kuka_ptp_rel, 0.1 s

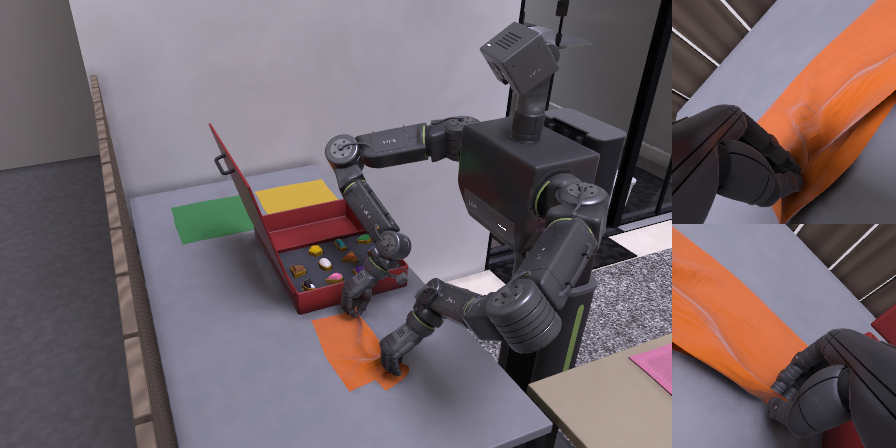R joints 80 34 -122 124 22 -79 116, 414 -97 20, 1 0 -100, 100 -8 1, 0, tips 13 35 102, 17 47 104, 4 48 104, -11 45 102, -23 46 92. L joints 82 37 -125 125 19 -70 110, 414 102 18, 1 0 -100, -100 8 -1, 0, tips 14 -35 104, 17 -43 106, 4 -40 106, -11 -39 102, -23 -40 92. Torso joints 731. Base. Camera 876 946 951, -31 -80 -51, -93 37 -2

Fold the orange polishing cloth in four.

R: GRIP(2.0)
R: SET_thumb({thumb_x -0.3, thumb_y -4.8, thumb_z 2.0})
R: SET_index({index_x 0.1, index_y 4.0, index_z 1.8})
R: SET_middle({middle_x 0.0, middle_y 3.3, middle_z 1.4})
R: SET_ring({ring_x 0.0, ring_y 4.1, ring_z 0.0})
R: SET_little({little_x -1.0, little_y 4.0, little_z 0.0})
L: SET_thumb({thumb_x -1.0, thumb_y 9.7, thumb_z 4.2})
L: SET_index({index_x 1.1, index_y -8.5, index_z 3.0})
L: SET_middle({middle_x -0.4, middle_y -7.4, middle_z 2.1})
L: SET_ring({ring_x 0.0, ring_y -6.2, ring_z 1.1})
L: SET_little({little_x -2.1, little_y -5.0, little_z 1.0})
